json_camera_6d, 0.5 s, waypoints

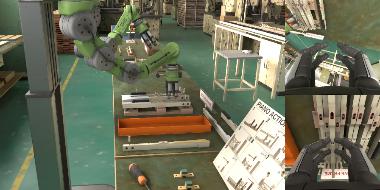R 162 5 1604, 2 94 34, -11 -34 93, 6, tips 18 -10 146, 18 11 146, -18 11 145, -18 -11 145. L 63 -321 1852, 54 83 10, -6 -8 99, 21, tips 18 18 146, 18 -19 147, -18 -19 146, -18 19 146. Base. Camera 634, 0 -94 -34
{"right": {"position": [0.162, 0.005, 1.604], "rotation": [-0.993, 0.058, -0.099, -0.113, -0.338, 0.934], "gripper": 0.006, "thumb": [0.018, -0.010, 0.146], "index": [0.018, 0.011, 0.146], "middle": [-0.018, 0.011, 0.145], "ring": [-0.018, -0.011, 0.145]}, "left": {"position": [0.063, -0.321, 1.852], "rotation": [-0.837, 0.547, -0.009, -0.062, -0.079, 0.995], "gripper": 0.021, "thumb": [0.018, 0.018, 0.146], "index": [0.018, -0.019, 0.147], "middle": [-0.018, -0.019, 0.146], "ring": [-0.018, 0.019, 0.146]}, "base": [0.000, 0.000, 0.000]}

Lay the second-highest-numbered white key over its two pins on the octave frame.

{"right": {"position": [0.161, 0.015, 1.608], "rotation": [-0.993, 0.057, -0.099, -0.113, -0.339, 0.934], "gripper": 0.000, "thumb": [0.018, 0.016, 0.129], "index": [0.018, -0.027, 0.120], "middle": [-0.018, -0.025, 0.121], "ring": [-0.018, 0.025, 0.121]}, "left": {"position": [0.063, -0.321, 1.852], "rotation": [-0.837, 0.547, -0.007, -0.060, -0.079, 0.995], "gripper": 0.021, "thumb": [0.018, 0.019, 0.146], "index": [0.018, -0.019, 0.146], "middle": [-0.018, -0.019, 0.146], "ring": [-0.018, 0.019, 0.146]}, "base": [0.000, 0.000, 0.000]}
